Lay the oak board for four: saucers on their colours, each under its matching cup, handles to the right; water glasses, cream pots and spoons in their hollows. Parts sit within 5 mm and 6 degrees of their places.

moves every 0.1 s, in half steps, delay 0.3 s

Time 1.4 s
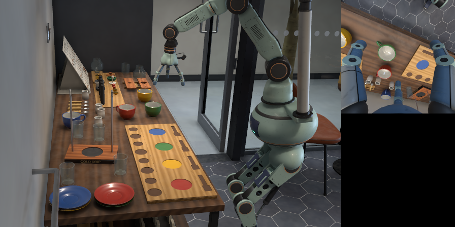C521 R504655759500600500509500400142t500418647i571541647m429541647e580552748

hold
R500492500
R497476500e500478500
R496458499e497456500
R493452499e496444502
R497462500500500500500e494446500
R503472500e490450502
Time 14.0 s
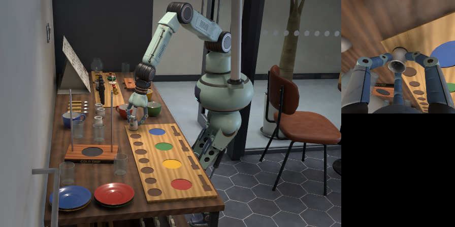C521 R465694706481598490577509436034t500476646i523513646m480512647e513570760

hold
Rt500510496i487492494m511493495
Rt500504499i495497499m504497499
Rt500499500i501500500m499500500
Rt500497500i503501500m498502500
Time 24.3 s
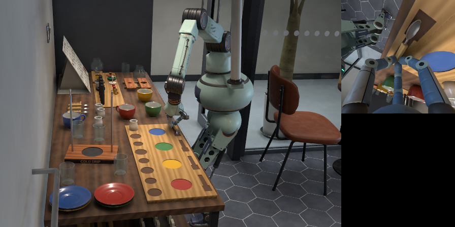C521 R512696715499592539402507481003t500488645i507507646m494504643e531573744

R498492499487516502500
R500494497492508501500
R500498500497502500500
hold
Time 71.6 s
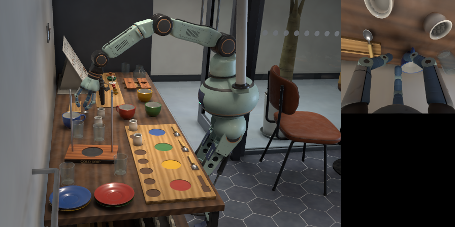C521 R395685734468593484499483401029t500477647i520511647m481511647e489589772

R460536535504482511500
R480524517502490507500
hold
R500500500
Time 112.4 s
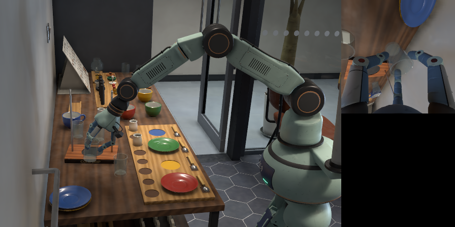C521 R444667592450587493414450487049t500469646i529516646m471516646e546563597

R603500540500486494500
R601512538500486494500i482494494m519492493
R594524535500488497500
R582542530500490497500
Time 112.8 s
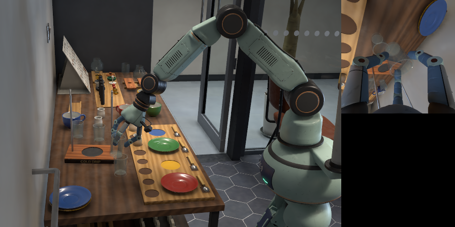C521 R467666600453588489415452477049t500469646i529516646m471516646e557549602

R564560523501490496500
R542568515500492497500
R522566508501494498500
R509540502
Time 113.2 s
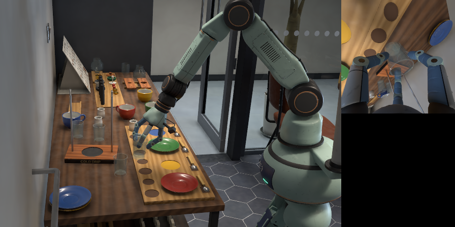C521 R485675606456589485416454471049t500469646i529516646m471516646e559547607

hold
hold
hold
R497508497501500490500
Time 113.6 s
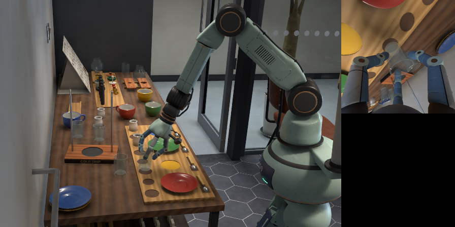C521 R488684607457589485417454468049t500469646i529516646m471516646e555552609

R493516496501500483500
R493516499502500488500i481495494m519492494
R499512502
R502508501
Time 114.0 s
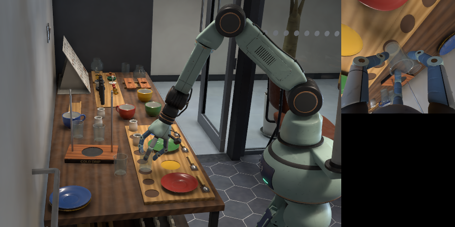C521 R487686607463592485414460468049t500469646i529516646m471516646e553553608

R499504502
hold
hold
R500502500t500508497i486495496m515494495
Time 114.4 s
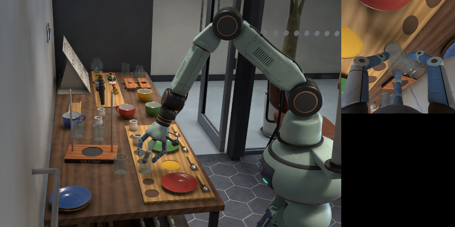C521 R487688607464592485414462468049t500470646i528518646m470517647e552555608

Rt500503499i495498499m505498499
Rt500499500i501500500m499500500
Rt500497500i502501500m497501500
Rt500495500i504502500m496502500
Rt500485500i511506500m490506500
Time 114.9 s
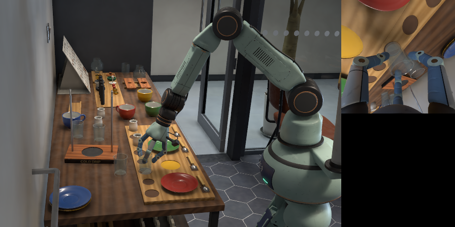C521 R487688607464592485414462468052t500469646i529518646m469518647e552555608

Rt500487500i510505500m493505500
Rt500492500i506502500m496503500
hold
hold
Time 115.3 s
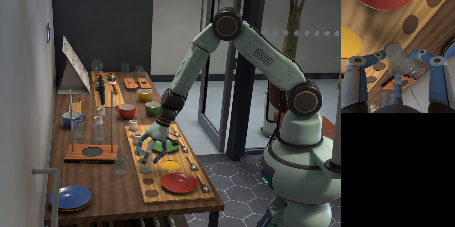C521 R487688607464592485414462468072t500456646i538523647m461522647e552555608

R500494500
R497470500
R493442499501500498500
R484428497502500494500
R473428495503498490500m501500500
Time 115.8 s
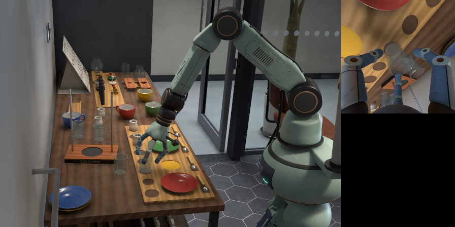C521 R487685607464592485414461468075t500454646i540523647m461523647e554553608

R450450494507498480500t500504500i494497500m506497499
R427476493512498471500t500503500i497499500m502499500
R413510495516498469500t500505500i493496499m506496499
R413534495516498469500t500500501i501500500m499500500
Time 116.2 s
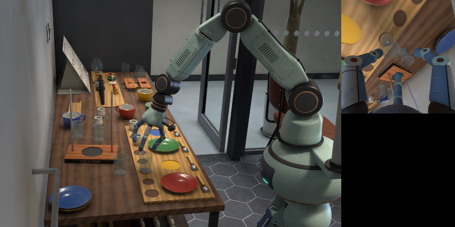C521 R480671606473595487411470466073t500455646i539522647m462522647e557549606

R434548494512498473500t500499500
R459548496510498482500
R480530499505500491500i501501500
R493510499501500498500
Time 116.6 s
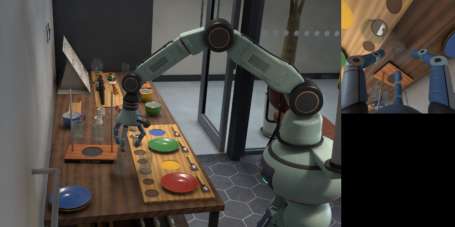C521 R464677605496600498408496462067t500458647i536520646m464520646e541570603

hold
hold
hold
hold
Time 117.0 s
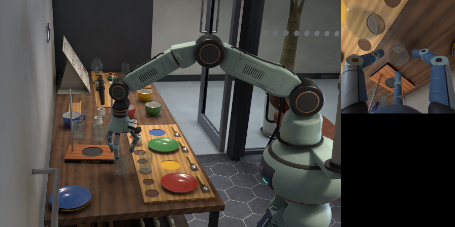C521 R462681605501600500408500462070t500457646i537521646m463521646e538578602

R498516499
R498534499
R498542499
R498538499t500506500i495497500m505497500
R500528500t500512500i490494500m510494500
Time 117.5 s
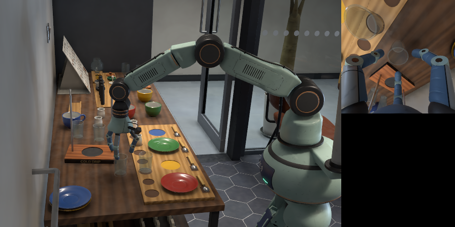C521 R461683605500600500408500462070t500457646i537521646m463521646e537580602

R503516500t500512500i490494500m510494500
Rt500512500i490494500m510494500
Rt500500499i499499499m501500499
Rt500504498i493496497m507496497
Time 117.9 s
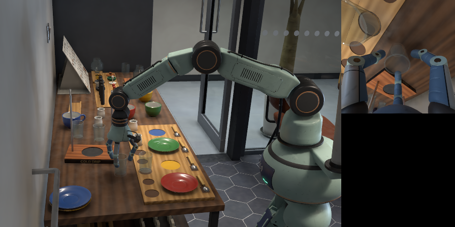C521 R461690605500600500408500462055t500465647i531518647m469517646e536584602

Rt500509496i486492494m513492494
Rt500511496i485491494m515491494
Ri486492495m514492495
R500494500
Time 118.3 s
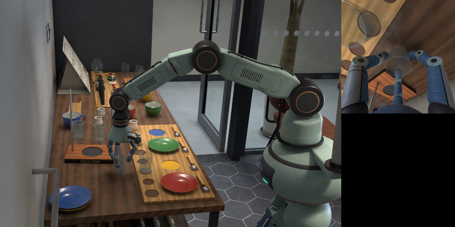C521 R461691605500600500408500462049t500468646i528516646m472516646e536584602

R503474497
R509452489
R526440469
R545444449
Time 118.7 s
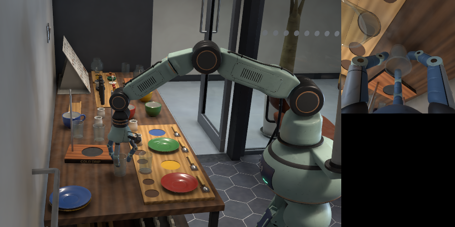C521 R462689604500600500408500462048t500468646i528516646m473515646e536582602

R560466435
R566490428
R566506428501500498500
R566514428
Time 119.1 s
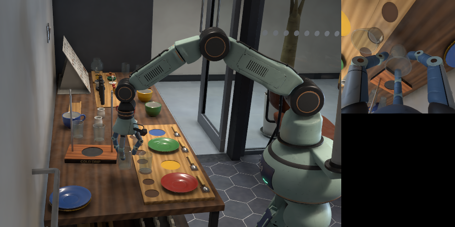C521 R471678594500600500408500462048t500468646i528516646m473515646e543567596

R566518428
R564518431
R555516441
R543514452
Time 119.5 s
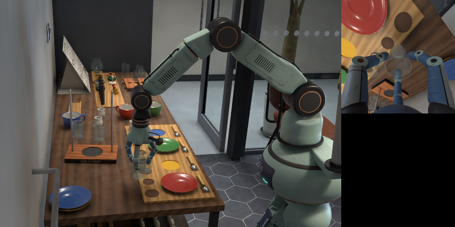C521 R485681578500600501408500462048t500468646i528516646m473515646e549560588

R523508475
R506500492
hold
hold
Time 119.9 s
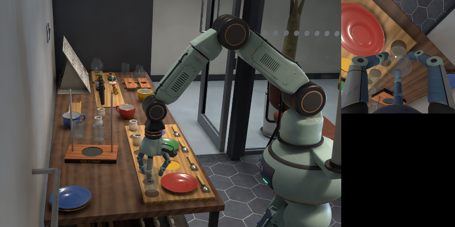C521 R495684568500600501408500462048t500468646i528516646m473515646e552557582

R500510500
R500520500
R499520502
R499514502
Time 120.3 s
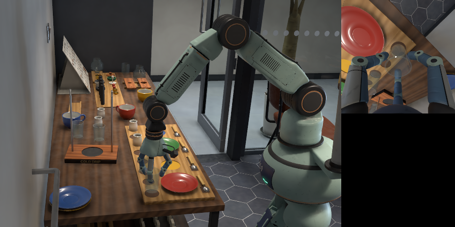C521 R495684568500600501408500462048t500468646i528516646m473515646e551558582

R500508500
R503504500
R502502501
hold
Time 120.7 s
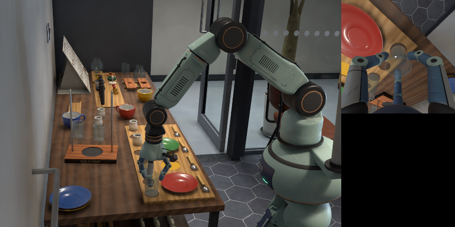C521 R494688568500600501408501462048t500468646i528516646m473515646e550560582

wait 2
Rt500505499i493496498m507496498
Rt500499500i499500500m501500500
Rt500498500i502501500m498501500
Rt500496500i504502500m497502500
Rt500493500i506504500m494504500
Rm494504500
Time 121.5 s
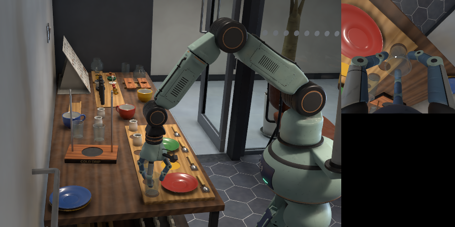C521 R495688568500600501408500462051t500467646i529516646m471516646e550560582

hold
hold
R498482499t500499501m499500501
R498450499
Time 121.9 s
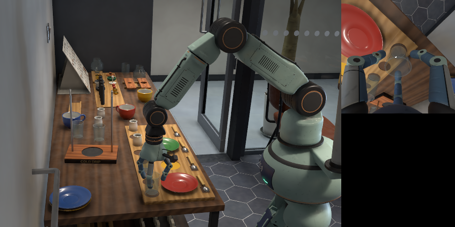C521 R495688568500600501408500462064t500460646i534520646m465520646e550560582

R500426500
R502422501
R500440500
R500472500
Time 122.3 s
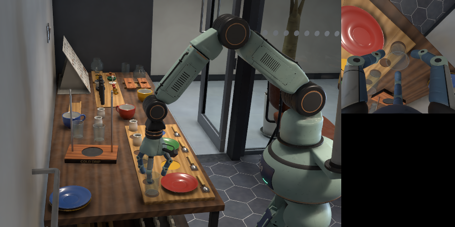C521 R495679568500600501408500462066t500459647i535520646m464520647e554554583

hold
hold
hold
B505500500
